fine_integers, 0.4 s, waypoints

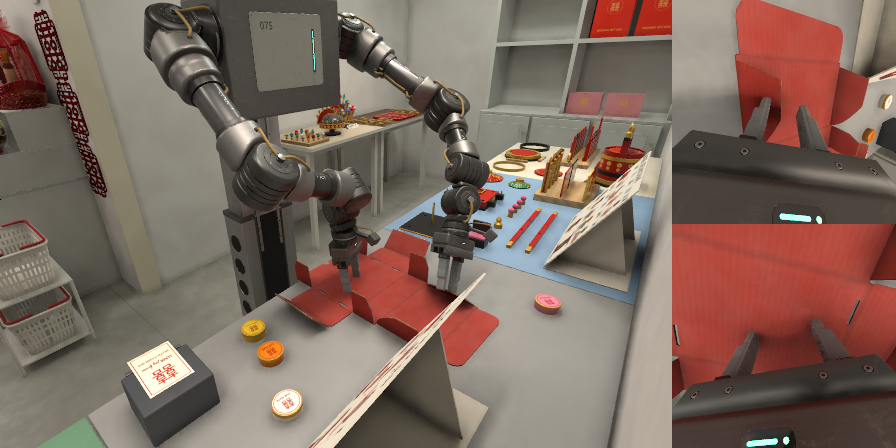R 347 -26 17, 13 2 -99, 42 -91 3, 70. L 573 69 55, 20 -51 -84, -21 -86 47, 36. Base. Camera 918 -626 577, -65 63 -43, 71 71 -4
34653,-2574,1691,30552,6737,2072,6976,57309,6870,5500,25972,-2020,3385,3602,0,0,0

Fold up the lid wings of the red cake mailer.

34686,-2633,746,30322,6619,2159,7049,57402,5827,3059,26004,-2055,3483,3610,-1,0,0
